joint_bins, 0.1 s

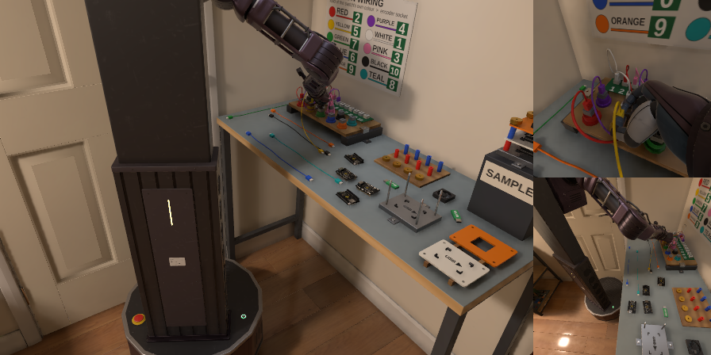R joints -24 55 -3 89 3 -19 116, 400 -455 875, 53 33 -78, 53 -85 0, 3, tips 16 28 90, 16 49 91, 5 37 57, -8 34 50, -18 33 45. Torso joints 806. Base. Camera -1054 -221 1446, 85 -4 -53, -4 -100 1

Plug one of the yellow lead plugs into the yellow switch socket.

127 128 128 128 128 128 128 24 128 128 128 128 129 128 128 128 128 128 128 128 128 128 128 128 128 128 128
